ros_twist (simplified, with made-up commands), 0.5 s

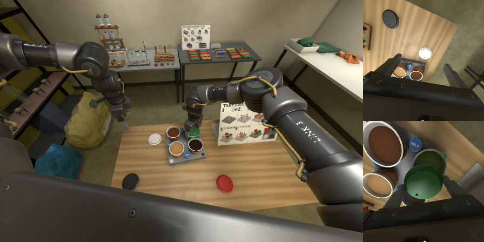R 537 7 147, -1 0 -100, 85 -52 0, 94. L 450 330 312, 0 0 -100, 93 36 0, 108. Base. Camera 124 11 777, 60 9 -80, 15 -99 0

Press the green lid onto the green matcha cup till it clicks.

right_twist: {linear: {x: 0.048, y: 0.017, z: 0.000}, angular: {x: 0.00, y: 0.00, z: 0.28}}
right_gripper: {position: 0.081}
left_twist: {linear: {x: 0.000, y: 0.000, z: 0.000}, angular: {x: 0.00, y: 0.00, z: 0.00}}
left_gripper: {position: 0.108}
cmd_vel: {linear: {x: 0.000, y: 0.000}, angular: {z: 0.000}}
